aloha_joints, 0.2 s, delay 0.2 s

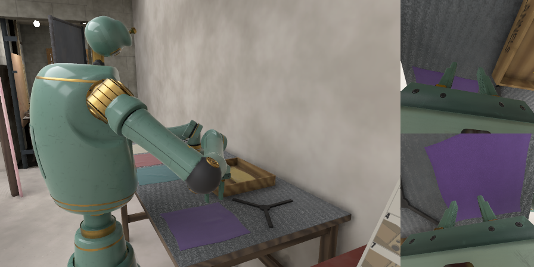R joints 48 42 -63 113 96 -118 13, 390 -190 89, 0 0 -100, -100 3 0, 45. L joints 50 10 -66 96 94 -131 26, 398 12 91, 0 0 -100, 100 -3 0, 45. Torso joints 381. Base. Camera -54 -1023 540, 42 88 -22, 90 -43 -1
[0.879, 0.181, -1.152, 1.673, 1.644, -2.289, 0.457, 0.41, 0.832, 0.732, -1.099, 1.979, 1.673, -2.055, 0.226, 0.41, 0.381, 0.000, 0.000, 0.000]

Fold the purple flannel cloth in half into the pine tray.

[0.877, 0.185, -1.149, 1.674, 1.643, -2.287, 0.452, 0.41, 0.835, 0.727, -1.102, 1.976, 1.675, -2.059, 0.230, 0.41, 0.381, -0.031, -0.067, -0.004]
